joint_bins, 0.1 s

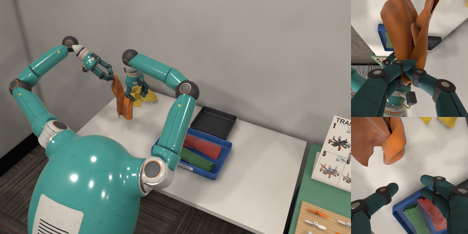R joints 155 36 -84 84 112 -92 108, 481 68 221, 21 0 -98, 87 -45 19, 34, tips 0 -26 145, 12 25 147, -12 25 147. L joints 90 94 -21 102 -40 76 49, 477 203 289, 14 -81 -57, 99 12 7, 0, tips 0 1 144, 12 1 145, -12 -3 147. Torso joints 317. Base. Camera -632 -590 1163, 71 29 -64, 42 -91 5

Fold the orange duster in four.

128 128 128 128 128 128 128 69 128 128 128 128 128 128 128 128 128 128 128 128 128 128 128 128 0 128 128 128 128 128 128 128 128 128 128 128 128 128
